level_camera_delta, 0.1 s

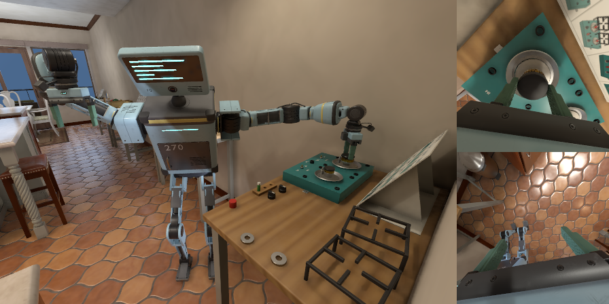R -548 147 724, 0 100 0, -100 0 -6, 110. L 588 383 943, -1 100 0, -19 0 -98, 59. Base. Camera 1343, -1 35 94, 100 2 0

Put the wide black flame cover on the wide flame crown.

R500500500 L500504500500500500490 B500500500
